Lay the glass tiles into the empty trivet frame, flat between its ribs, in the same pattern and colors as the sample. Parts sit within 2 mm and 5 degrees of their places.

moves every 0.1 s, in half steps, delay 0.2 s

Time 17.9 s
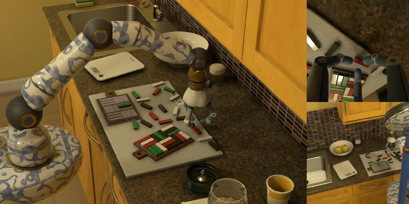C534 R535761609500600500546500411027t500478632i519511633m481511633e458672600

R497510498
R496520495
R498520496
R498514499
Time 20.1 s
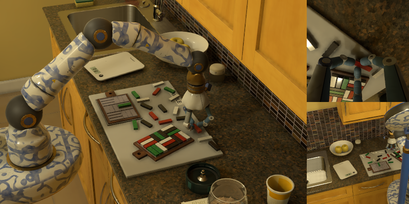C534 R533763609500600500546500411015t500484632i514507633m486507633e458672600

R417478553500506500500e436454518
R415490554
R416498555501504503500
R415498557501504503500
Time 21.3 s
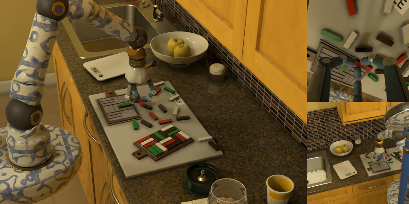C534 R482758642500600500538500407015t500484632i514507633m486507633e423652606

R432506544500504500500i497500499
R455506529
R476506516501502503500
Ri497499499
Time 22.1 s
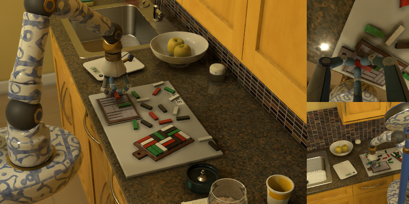C534 R462760655500600500534500406015t500484632i514507633m486507633e415651608

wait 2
R498506499
R498512499
R501514498
R501512498501498498500
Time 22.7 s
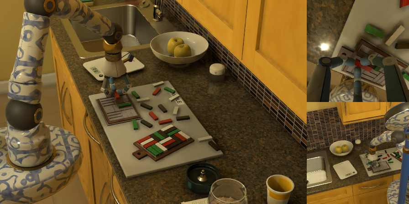C534 R461760655499600500534500406015t500484632i514507633m486507633e415651608

R499510497
R498510499500500500500
R500506500
hold
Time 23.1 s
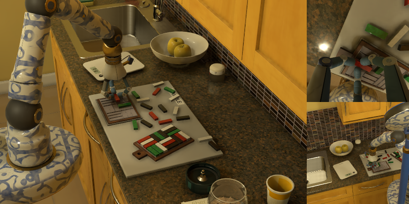C534 R461763655500600500535500406015t500484632i514507633m486507633e415651609

hold
Rm502499499
Rt500498500i499500498m501500499
Rt500496500i503502499m497502500
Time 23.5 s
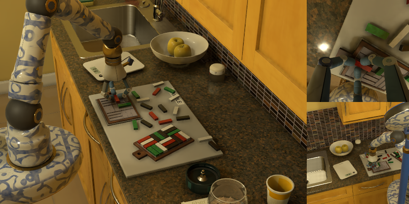C534 R461764655500600500534500406015t500484632i514507633m486507633e416651609

Rt500494501i505504500m495504500
hold
hold
Rt500499500
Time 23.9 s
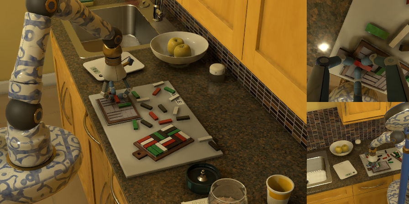C534 R461764655500600500534500406023t500480633i517509633m483509633e416651609

hold
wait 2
R500492500
R507486504
R539488525500494500500
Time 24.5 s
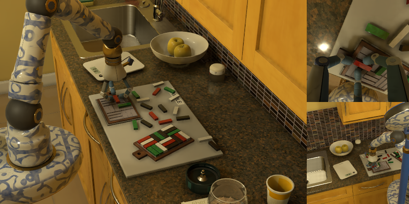C534 R461763655500600500534500406027t500478633i519511633m481511633e416651609

R572494547500486500500
R582500553500484500500
R570502546500486500500
R542502527
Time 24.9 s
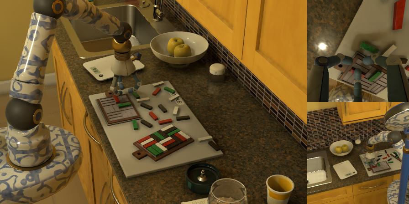C534 R472761662500600500541500409027t500478633i519511633m481511633e420655613

R514500508501498498500
hold
hold
hold
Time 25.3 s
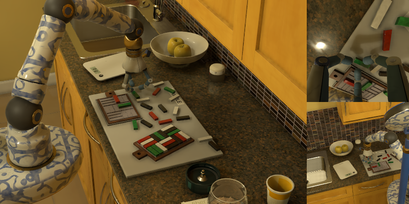C534 R479761667500600500545500411027t500478633i519511633m481511633e426660619

R496510495495498509500
R493518491489498514500
R497520494491498511500
R498516496
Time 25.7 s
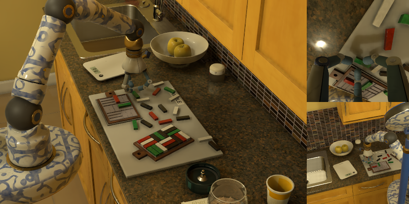C534 R479763666496600497546499411027t500478633i519511633m481511633e427661620

hold
R500502500
hold
hold
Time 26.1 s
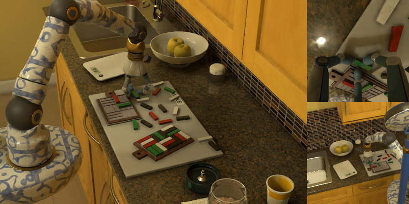C534 R478766665493600494547498412027t500478633i519511633m481511633e429664622

Rt500503500i497498500m503498500
Rt500506500i495497500m504497500
Rm504497500
Rt500504500i495497500m505497500
Rt500504500i495497499m505498500
Rt500504500i495497499m505498500
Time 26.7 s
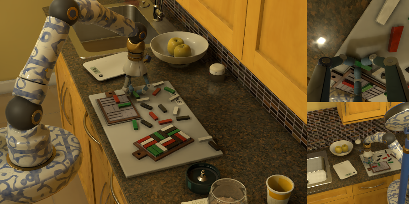C534 R478766665493600494547498412018t500484633i515508633m485508633e429664622

Rt500500499i497499498m502499498
Ri497499497m503499497
hold
R500494500
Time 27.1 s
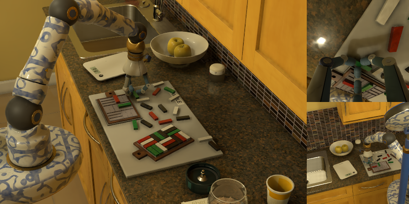C534 R478766665493600494547498412015t500485633i514507634m486507634e429664622

R499484497
R496476486503504495500
R492472470507506492500
R486470445508506491500
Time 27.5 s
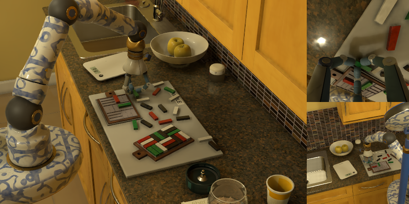C534 R478764665493600495546499411015t500484632i514507633m486507633e429663621

R480474423505508491500
R478484415503508495500
R480494416501508498500
R480502416497508501500
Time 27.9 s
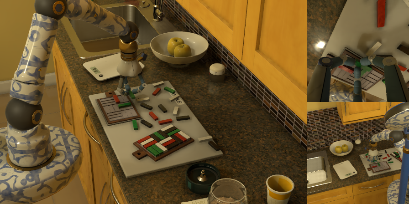C534 R475758651500600500541500409015t500484632i514507633m486507633e422654610

R480506423497508501500
R486508445499506502500
R493508465499506502500
R497504485
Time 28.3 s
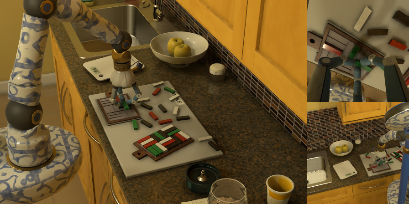C534 R471759634500600501536500407015t500484632i514507633m486507633e417648599

hold
R500500500
R500500500
hold
hold
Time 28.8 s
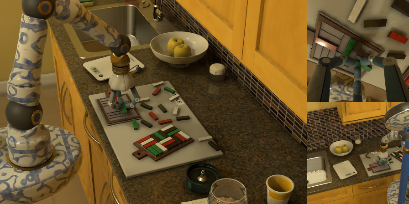C534 R470760631500600500534500406015t500484632i514507633m486507633e416647597

hold
R500506500500496500500
R501514498500494500500
R501514498
R500510500
R500506500
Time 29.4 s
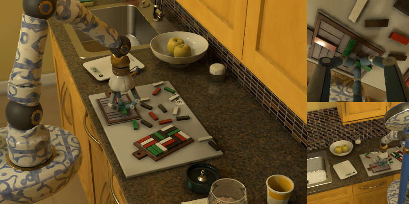C534 R470761631500600500536500407015t500484632i514507633m486507633e417647597

hold
hold
hold
Ri498500499m502500499
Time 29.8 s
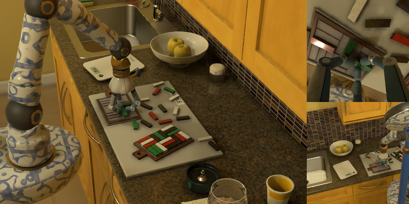C534 R470763631500600500536500407015t500484632i514507633m486507633e418648598

Ri499500500m501500500
Rt500499500i501501500m499501500
Rt500498500i502501500m498501500
Rt500497500i503501500m497501500
Rt500495500i505503500m495503500
hold
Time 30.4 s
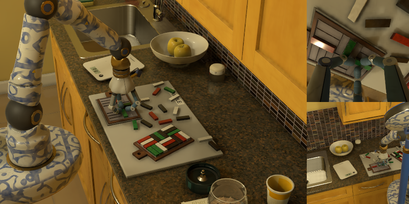C534 R470763631500600500536500407017t500484632i514508633m485507633e418648598

hold
hold
Rm500501500
hold
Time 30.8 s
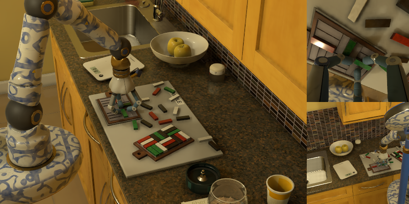C534 R470763631500600500536500407028t500479632i519511633m481511633e418648598

hold
R498492499
R502486501
R510484511500494500500
R524486526500488500500
R542490546500486500500
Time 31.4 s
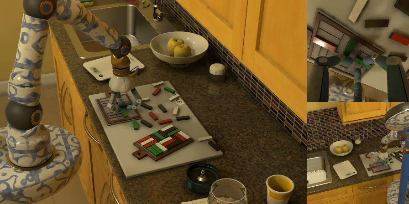C534 R471761631500600500537500407028t500479632i519511633m481511633e417647597

R558494562500482500500
R566496569500480500500
R566498569501480498500
R566500569501480498500
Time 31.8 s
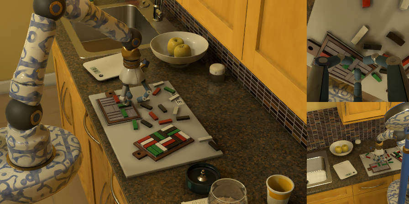C534 R481759642499600500548500412028t500479632i519511633m481511633e422651604

R568500570501480498500
R567502572503480499500
R565502571503480499500
R564506568501480498500
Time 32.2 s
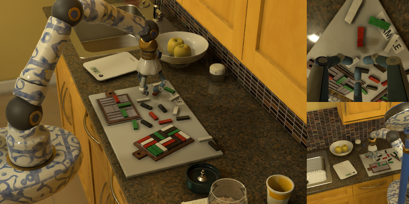C534 R495759658500600499561500421028t500479632i519511633m481511633e433661615

R560510563501482498500
R544512544503484499500
R526512527503488499500
R513506513501494498500
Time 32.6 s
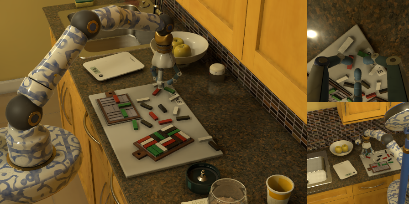C534 R508760672499600499572500430028t500479632i519511633m481511633e445676624

hold
hold
hold
hold
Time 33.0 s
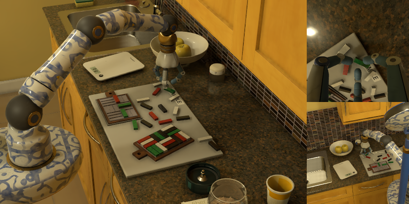C534 R511761675500600500574500433028t500479632i519511633m481511633e448681626

R498510496
R498518492
R499518495500498500500
R499516497
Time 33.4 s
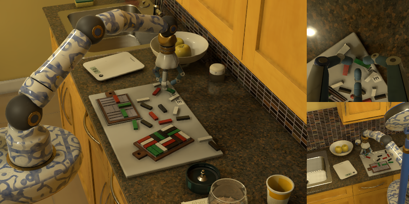C534 R510763674500600500574500433028t500479632i519511633m481511633e448681626

hold
R500502500
hold
hold
